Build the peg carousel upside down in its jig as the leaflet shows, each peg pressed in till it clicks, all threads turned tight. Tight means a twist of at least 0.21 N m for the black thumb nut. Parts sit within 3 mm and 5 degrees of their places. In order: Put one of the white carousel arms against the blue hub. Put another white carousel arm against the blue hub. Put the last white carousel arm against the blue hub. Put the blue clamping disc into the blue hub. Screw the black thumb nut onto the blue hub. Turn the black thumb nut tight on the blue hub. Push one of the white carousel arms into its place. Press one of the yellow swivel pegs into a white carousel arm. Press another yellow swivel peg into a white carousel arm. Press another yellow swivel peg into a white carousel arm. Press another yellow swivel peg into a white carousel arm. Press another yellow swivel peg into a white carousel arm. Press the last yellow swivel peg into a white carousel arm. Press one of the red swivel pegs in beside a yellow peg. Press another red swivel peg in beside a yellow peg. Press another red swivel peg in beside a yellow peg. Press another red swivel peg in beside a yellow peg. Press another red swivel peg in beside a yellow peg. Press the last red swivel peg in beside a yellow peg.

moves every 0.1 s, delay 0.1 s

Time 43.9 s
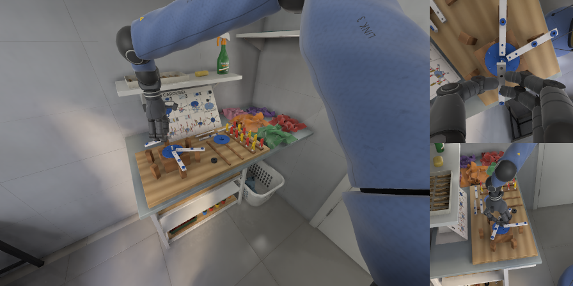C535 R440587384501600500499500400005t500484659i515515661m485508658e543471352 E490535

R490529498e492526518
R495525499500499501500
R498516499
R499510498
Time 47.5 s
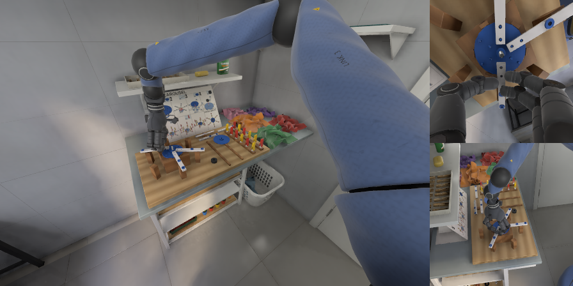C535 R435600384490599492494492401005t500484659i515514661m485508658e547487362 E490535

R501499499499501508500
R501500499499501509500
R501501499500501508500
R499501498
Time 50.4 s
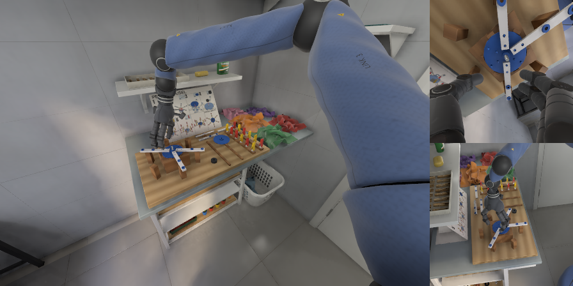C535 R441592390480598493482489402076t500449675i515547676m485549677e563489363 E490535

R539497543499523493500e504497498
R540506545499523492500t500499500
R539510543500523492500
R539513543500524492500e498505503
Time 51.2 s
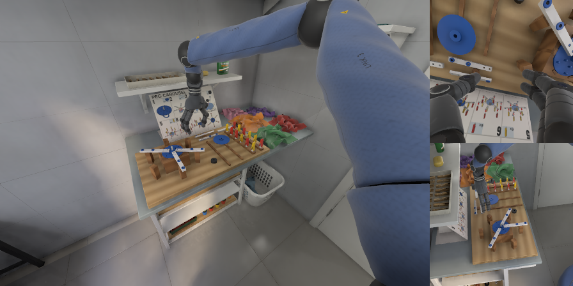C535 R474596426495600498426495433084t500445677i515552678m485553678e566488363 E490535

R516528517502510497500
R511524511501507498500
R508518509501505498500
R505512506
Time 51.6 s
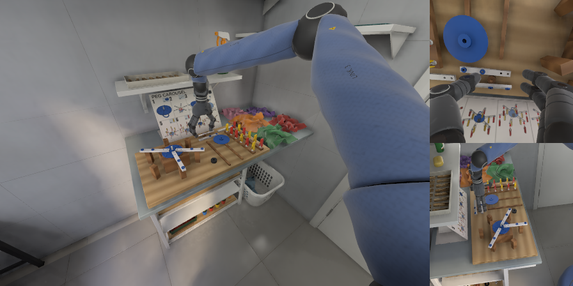C535 R482608434499600499416498445084t500445677i515552678m485553678e566495366 E490535

R503507503501502499500
R501503500
hold
R499499499
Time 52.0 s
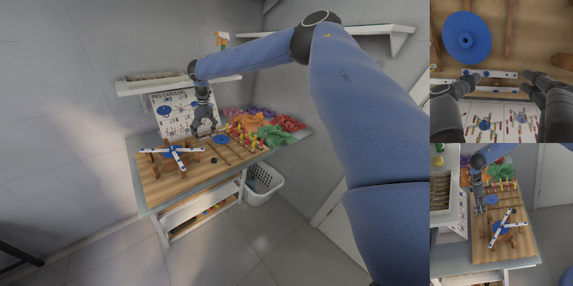C535 R484612436500600499414500448084t500445677i515552678m485553678e566498367 E490535

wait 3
R500500499
R500502499
R500503499
R500503499
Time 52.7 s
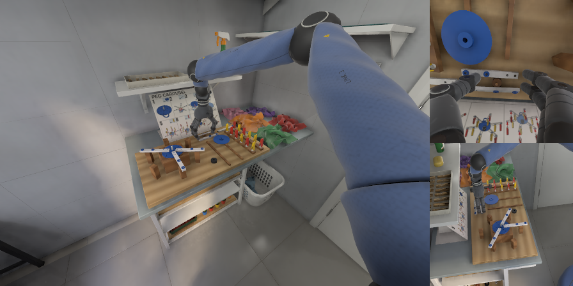C535 R484613436500600500415500448084t500445677i515552678m485553678e566498368 E490535

R500503499
R499503499
R499503499
R499503499
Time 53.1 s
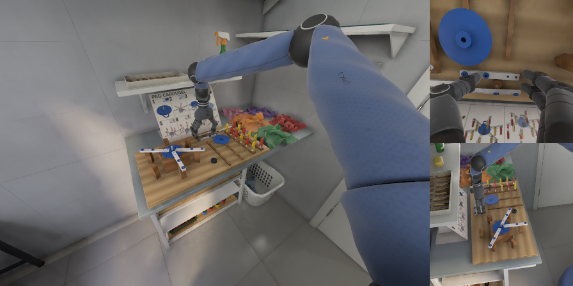C535 R484615436500600500415500448084t500445677i515552678m485553678e566500368 E490535

R499504499
R499504499
R500498499
R500498499
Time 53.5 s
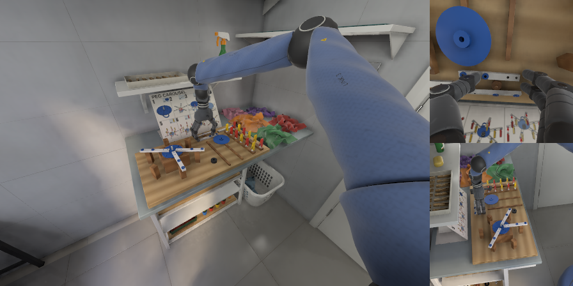C535 R484616436501600500415501448085t500445676i515552678m485553678e565500369 E490535

hold
hold
hold
hold
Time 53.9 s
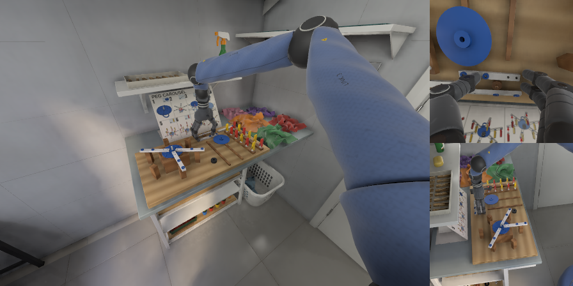C535 R484616436500600500415500448085t500445677i515552678m485553678e566500369 E490535

R497499497
R493500496t500501500
R488500493
R484500490
R482500488
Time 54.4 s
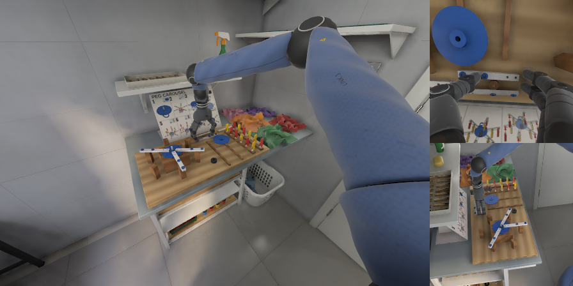C535 R482616435501600500414500448085t500445677i515552678m485553678e564500369 E490535

R480500487t500502500
R480500487
R480500487
R480500487t500502500e488502501
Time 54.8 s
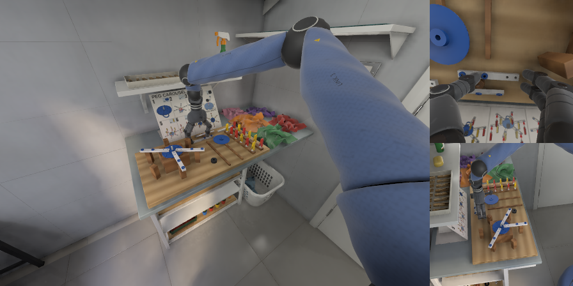C535 R474616430501600500415501448085t500445677i515552678m485553678e560501369 E490535

R481500487
R482500487
R483500489t500503500
R486500491
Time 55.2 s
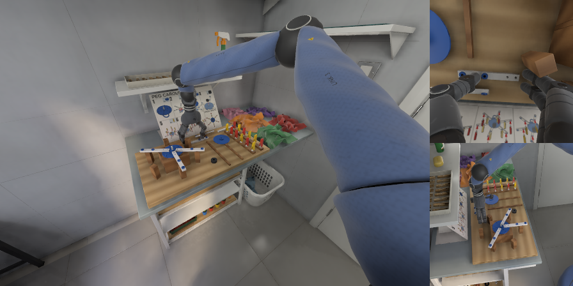C535 R467616425501600500414501448085t500445677i515552678m485553678e556500369 E490535

R488500492
R491500494500500501500
R494500496
hold
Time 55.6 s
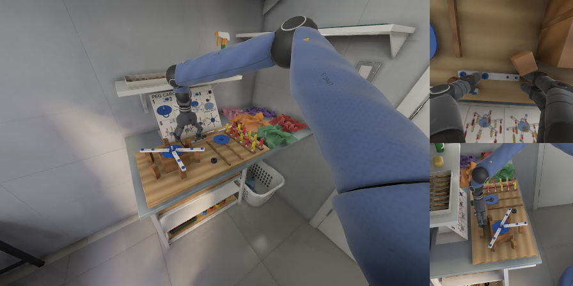C535 R462616423501600500415501448084t500446676i515552678m485553678e553500369 E490535

hold
hold
R499495499
R499492499
R500492499t500499500
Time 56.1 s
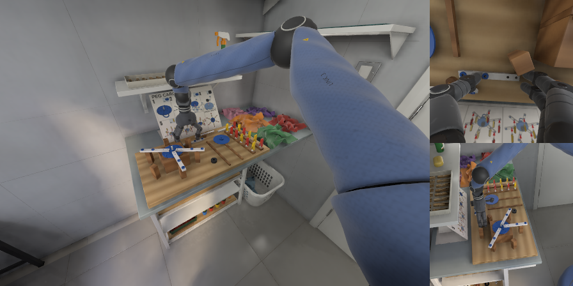C535 R461616422500600500415501448083t500447676i515552678m485553678e553500369 E490535

hold
hold
Rt500499500
R499498499t500504500i500496500m500496500
R499495499500503500500t500511492i500488491m500488491
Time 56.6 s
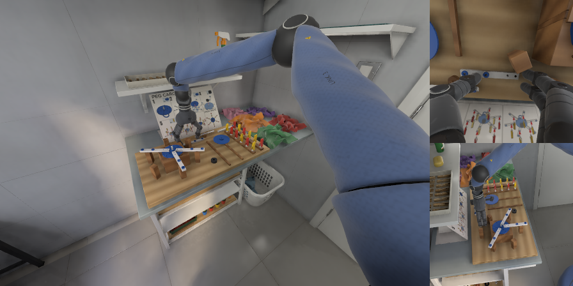C535 R462614422500600500415500448083t500446676i515552678m485553678e553500369 E490535

R500491499500507500500t500512490i500488490
R501490500500514500500t500512487i500488485m500488486e500500500
R501493500500521500500t500512488i500489488m500488488e497495498
R502496501500529500500i500489492m500489491e497495498
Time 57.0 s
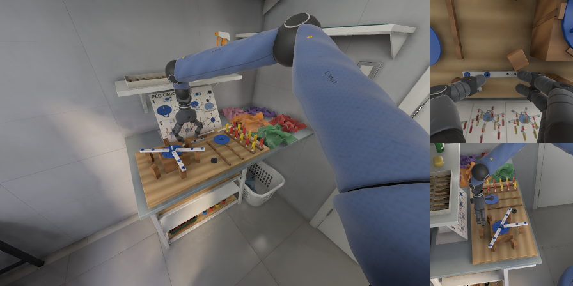C535 R462611422500600500410500457058t500459667i515539668m485540669e554499368 E490535

R502497501500534500500i500489496m500490495e500502501
R503498501500537500500t500503498i500494499m500494499e500502501
R503499501500538500500t500502500i500495500m500495500e500502501
R503499501501537500500t500503500i500495500m500495500
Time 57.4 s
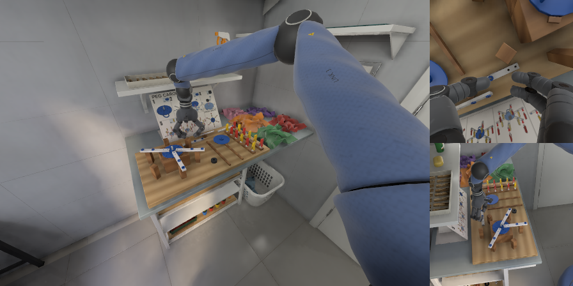C535 R463611423500600500400500504036t500468658i515527660m485527660e554497368 E490535

R503500501500537500500t500504500m500495500e501506503
R503501501500535500500t500505500e498500500
R502501501500531499500i500500499m500500499
R501502500500527500500t500506499i500497499m500498499
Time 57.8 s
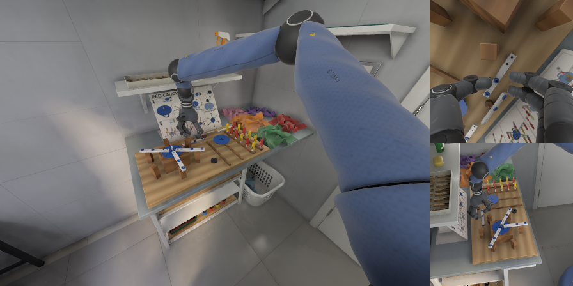C535 R465611424500600500417500555027t500472658i515522660m485522660e555497368 E490535

R501504500500523500500t500499500i500499500m500499500
R502506500501518500500t500502498i500496499m500496499e502509504
R501509499500515500500t500501501i500501501m500500501e497504502
R500509499500510500500t500503500i500499500m500499500e495500500
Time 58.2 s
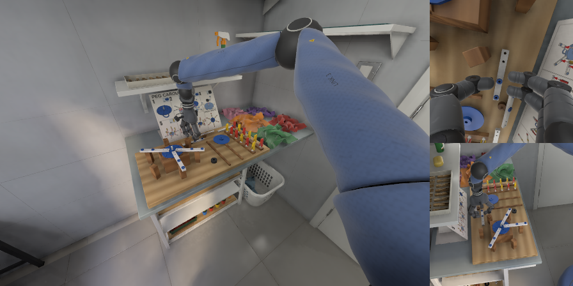C535 R465613425500600500440500580023t500475658i515521659m485521659e557501369 E490535

R499507499500505500500t500501501i500502501m500502501e495500500
R500503499e497500500
R500500499e498502501
hold
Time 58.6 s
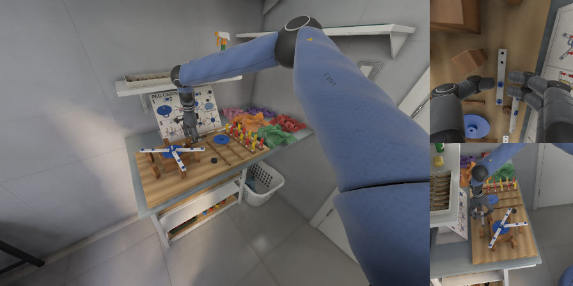C535 R466617425500600500448500586021t500477658i515521660m485521660e556500369 E490535

hold
hold
R499501499
R499504499
R499507499
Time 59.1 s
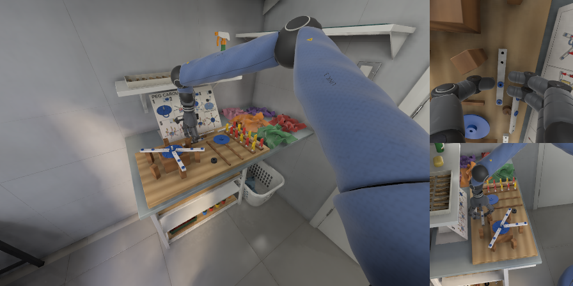C535 R466617425500600500448500585022t500477658i515521660m485522660e556500369 E490535

R500508499
R500507498
R499505498
R499502499
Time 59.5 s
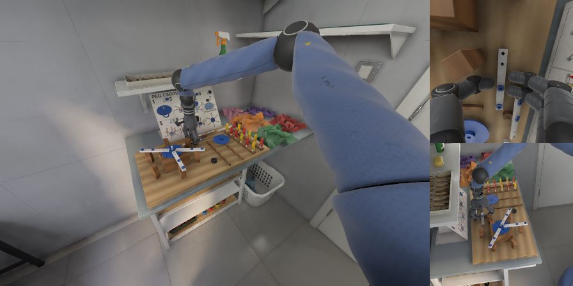C535 R466621425500600500448500585022t500477658i515521660m485522660e556503370 E490535

R499501499
hold
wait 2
Rt500505500i500495500m500495500
hold
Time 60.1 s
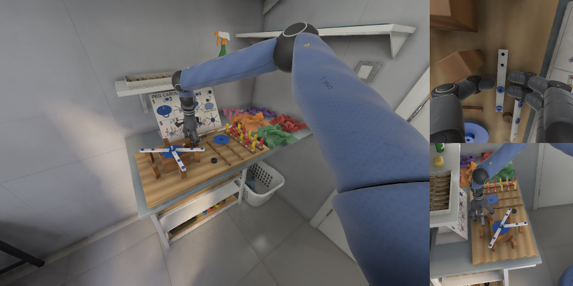C535 R466622425500600500448500585022t500477658i515521660m485522660e556503370 E490535

Ri500495500m500495500
Rt500503500i500495500m500495500
Rt500503500i500495500m500495500
Ri500495500m500495500
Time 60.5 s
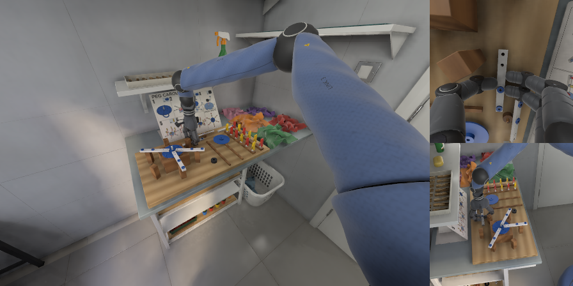C535 R466622425500600500448500585012t500482658i515516660m485516660e556503370 E490535

Rt500499499i500499499m500500499
R499499499t500501498i500498498m500499498
Rt500502498
R499498499t500503499i500498499m500498499
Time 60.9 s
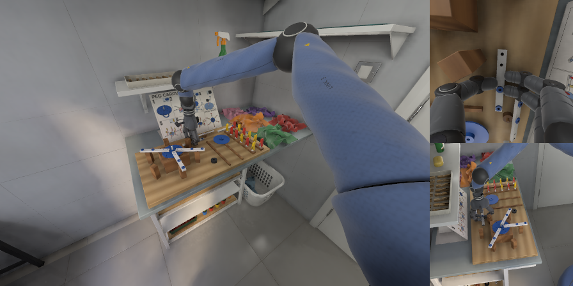C535 R466622425500600500448500585010t500482658i515514660m485515660e556503370 E490535

R499493499
R499487498t500503499
R499476496500499500500t500503499m500498500
R498465494500497500500t500504498i500497499m500497499e497481492
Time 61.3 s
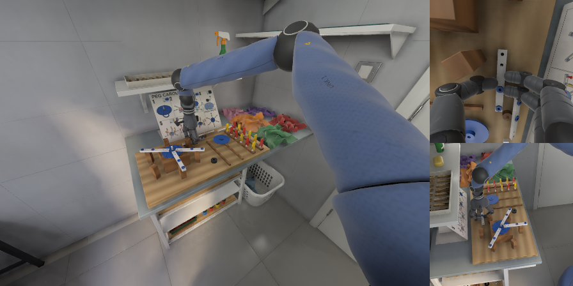C535 R465619425500600500448500585009t500482658i515514660m485514659e556502370 E490535

R496456489500494500500i500496499e496473488
R494453483500490499500t500505498m500496499e496471486
R490465471500483499500e497477488
R486481462500477500500i500496498e497482490
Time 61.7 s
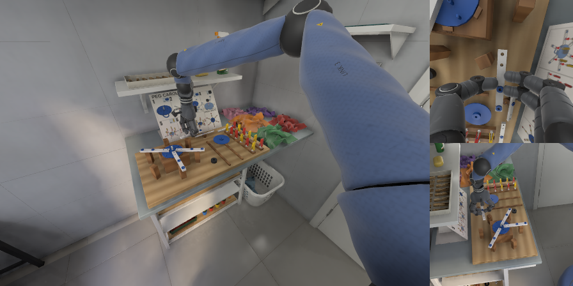C535 R464603421500600500441500581009t500482659i515514660m485514660e556491365 E490535

R486493460499476500500e497487492
R488497465499479499500
R490501473499484500500
R493504481499489500500
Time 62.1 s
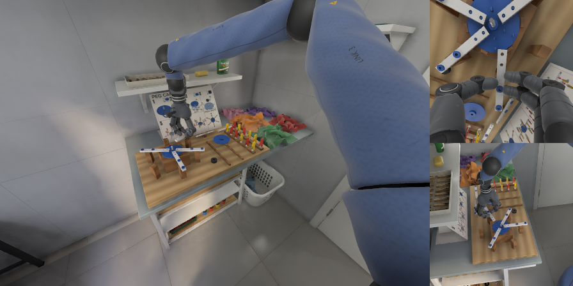C535 R459598406500600500418500558008t500483659i515514660m485514660e555484361 E490535

R497506490
R498506495500498500500
R499504498
hold
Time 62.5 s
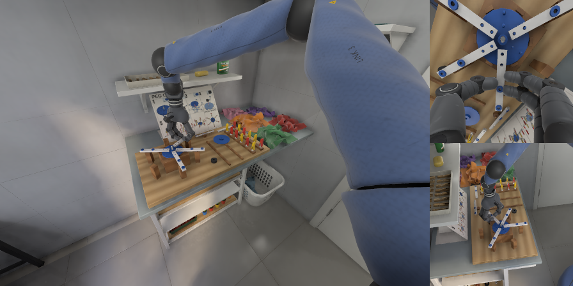C535 R457601401500600500413500549008t500483659i515514660m485514660e555484361 E490535

R499499499
hold
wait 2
R499498499499500499500
hold
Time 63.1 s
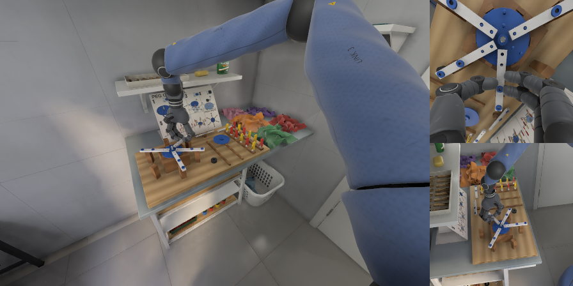C535 R457601401500600500413500549008t500483659i515514660m485514660e555484361 E490535

R499500499499500498500
R500503499t500506496
R499504499
R499504499
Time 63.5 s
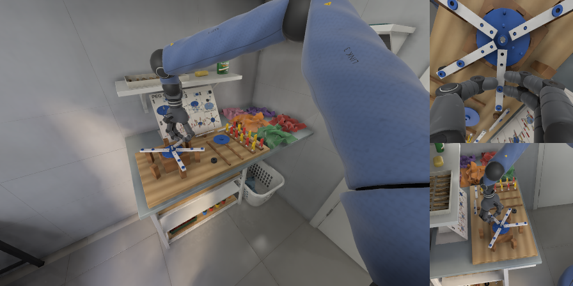C535 R457601401502600498413503549008t500483659i515514660m485514660e553485361 E490535

R499504499
R499504499
hold
R499499499
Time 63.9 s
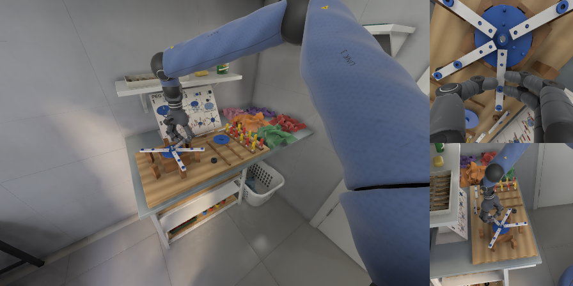C535 R457604401502600498413503549008t500483659i515514660m485514660e553486362 E490535

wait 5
Rt500505497i500497499m500497499
R500499498t500502499i500499500m500499500
Rt500499500i500501500m500501500
Rt500498500i500502500m500502500
R499498499t500496500i500504500m500504500
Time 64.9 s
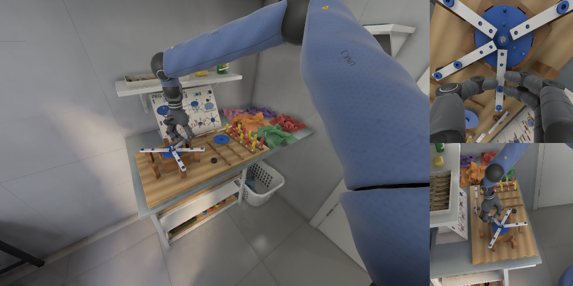C535 R457604401502600498413503549009t500482659i515514660m485514660e553486362 E490535

R499497499t500495500i500505500m500505500
R499492499i500506500m500506500
R500485500
R501472501
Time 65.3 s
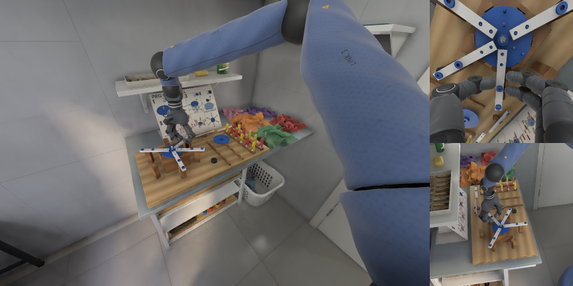C535 R457602401502600498413503549018t500478659i515518660m485519660e553485362 E490535

R505464506500502500500
R519469520500505500500e509488492
R533480535500508500500e515495497
R542491544500509500500e519503502
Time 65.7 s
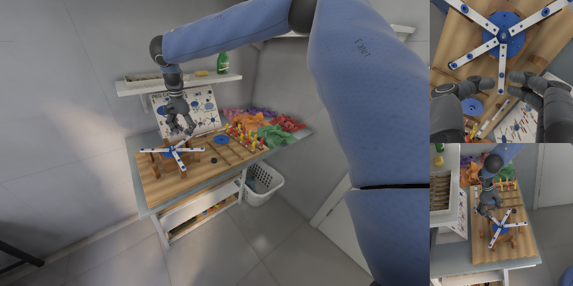C535 R461590405502600499414502551021t500477659i515521660m485521660e556480358 E490535

R544498547501510500500e518508505
R545502548501510500500e516510505
R543501546501510500500
R544501546502510499500
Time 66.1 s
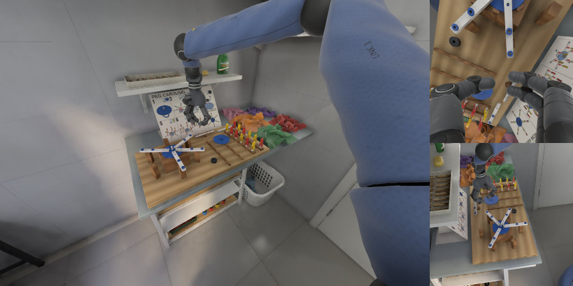C535 R479589424501600498422502563021t500477659i515521660m485521660e564482359 E490535

R544502547502510499500
R544503547501510500500e503514508
R545503548501510500500
R544502546502510499500
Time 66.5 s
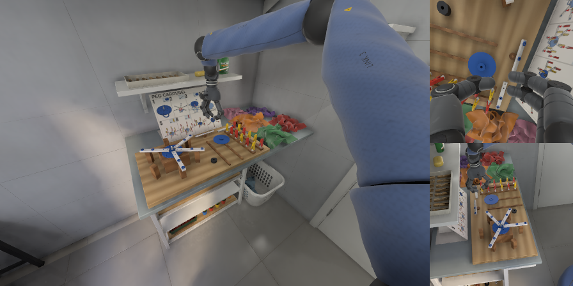C535 R501591447500600498434501575021t500477659i515521660m485521660e568488362 E490535

R541505544502509499500
R531518533502507500500
R519533521502505500500e499526514
R510540510
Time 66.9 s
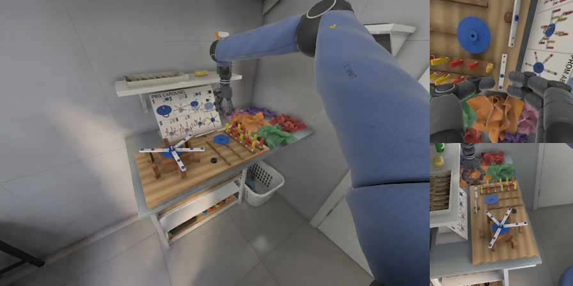C535 R515594462499600499442501582021t500477659i515521660m485521660e568494365 E490535

R503538504501501499500
R501532501
R499526499
R499516499
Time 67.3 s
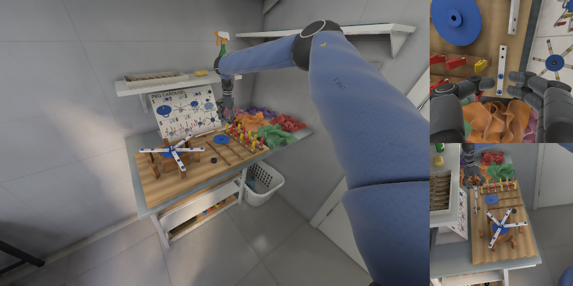C535 R518611466500600499445501583021t500477659i515521660m485521660e569503369 E490535

R499511498
hold
hold
R499498499
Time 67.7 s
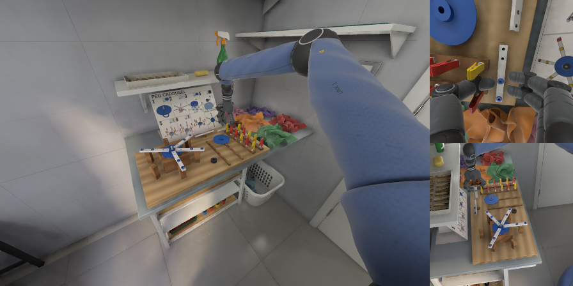C535 R518616466500600500444500583021t500477659i515521660m485521660e571506370 E490535

hold
hold
R500501499500501500500
R500503499500502500500
R500506498
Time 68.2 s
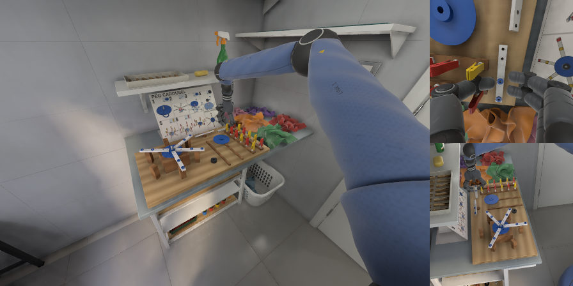C535 R518617466500600500445500583021t500477659i515521660m485521660e571506370 E490535

R500508498
R500508498e497507503
R499505499
R499502499
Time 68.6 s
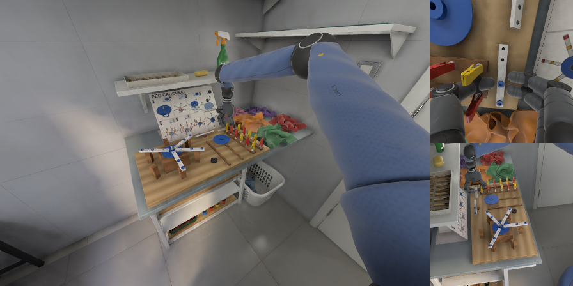C535 R519620466500600500446501584021t500477659i515521660m485521660e571508371 E490535

hold
hold
hold
Rt500506500i500496500m500495500
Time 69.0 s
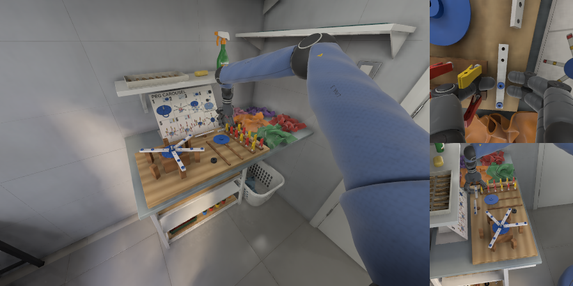C535 R519621466500600500446500584021t500477659i515521660m485521660e571508371 E490535

Rt500507500i500495500
Ri500495500m500495500
Rt500504500i500495500m500495500
Rt500503500i500495500m500495500
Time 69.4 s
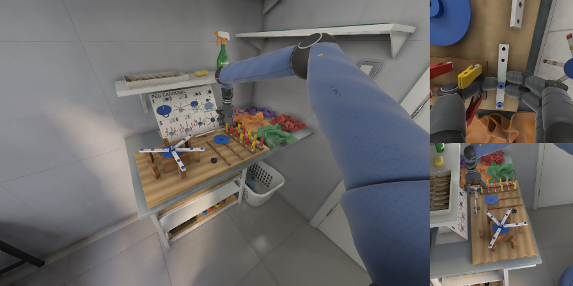C535 R519621466500600500446500584010t500483659i515517660m485517660e571508371 E490535

Rt500498500i500499500m500499500
Rt500500498i500499498m500499498
Rt500501497i500499498m500499498
hold
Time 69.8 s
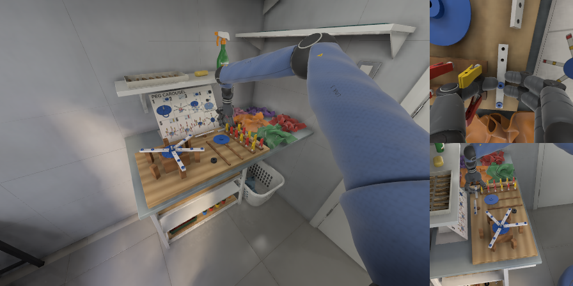C535 R519621466500600500446500584009t500483658i515515659m485515659e571508371 E490535

R499497499t500503499i500498500m500497500
R499491499
R499484498t500504499i500497499m500497499
R498472497i500496498m500496498
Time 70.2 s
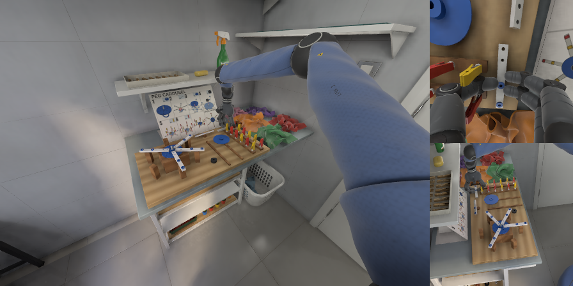C535 R519620466500600500446500584009t500483658i515515660m485514660e571508371 E490535

R497461497500499500500t500505498
R494448495500497500500e486475491
R488444490500494500500m500496498
R474457478500486499500
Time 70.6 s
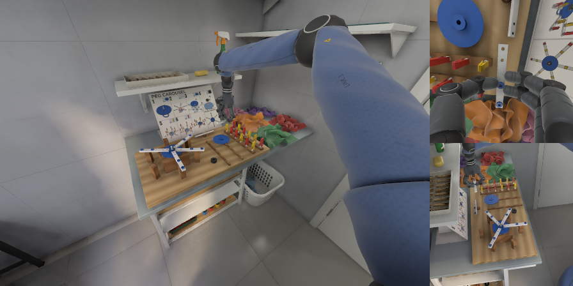C535 R517602464500600500443500582008t500483659i515514660m485514660e570500368 E490535

R460476467500478499500
R452490462499474499500e485483492
R450493460499473500500e483484493
R448494459499473500500e482486493
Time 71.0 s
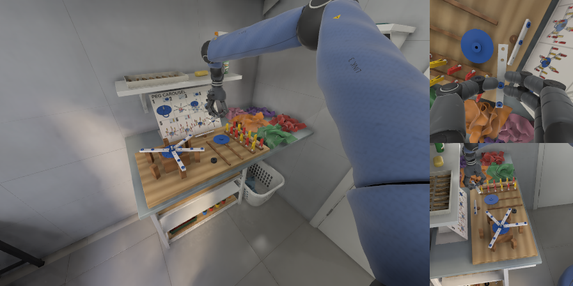C535 R500593451501600500420500560008t500483659i515514660m485514660e566489363 E490535

R449494458499473500500e481487493
R450494459499472500500e479487493
R448494459499472501500e477488493
R448495459499472501500e475490493
